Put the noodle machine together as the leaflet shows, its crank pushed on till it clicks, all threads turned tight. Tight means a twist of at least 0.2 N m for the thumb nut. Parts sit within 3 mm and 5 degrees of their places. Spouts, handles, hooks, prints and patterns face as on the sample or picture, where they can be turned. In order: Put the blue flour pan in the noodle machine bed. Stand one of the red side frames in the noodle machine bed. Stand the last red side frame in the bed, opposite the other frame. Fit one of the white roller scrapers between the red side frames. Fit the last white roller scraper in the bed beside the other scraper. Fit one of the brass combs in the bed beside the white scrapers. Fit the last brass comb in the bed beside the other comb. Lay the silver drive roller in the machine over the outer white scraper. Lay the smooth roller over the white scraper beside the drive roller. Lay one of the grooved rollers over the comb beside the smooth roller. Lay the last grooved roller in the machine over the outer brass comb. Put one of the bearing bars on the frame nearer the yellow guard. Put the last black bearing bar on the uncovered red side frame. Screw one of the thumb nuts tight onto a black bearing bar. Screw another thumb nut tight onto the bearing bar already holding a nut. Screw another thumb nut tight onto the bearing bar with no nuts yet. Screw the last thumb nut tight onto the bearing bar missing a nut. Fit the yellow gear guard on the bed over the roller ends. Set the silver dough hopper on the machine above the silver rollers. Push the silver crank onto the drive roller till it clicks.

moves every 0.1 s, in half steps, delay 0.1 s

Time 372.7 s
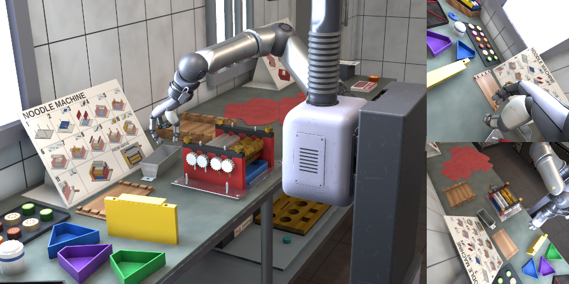C520 R465624597512599496405513529029t512519604i520559605m506560605r491534555e541571639

R497500488500492500500t500496500i500504500m500504500
R492502483500482498500t500494500i500506500m500506500
R487504473500470498500
R482504466500460496500
R482506460500454496500
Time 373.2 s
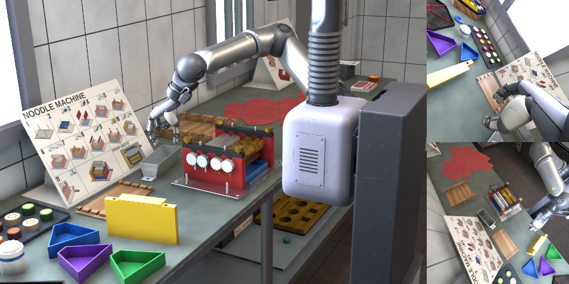C520 R464624594513599497403514521039t512514604i520564605m506565605r491534555e540572639

R479506458500450496500
R479506456500448496500e467524493
R479506456502448496500e463526492
R479508454502448496500
R481508456502450496500
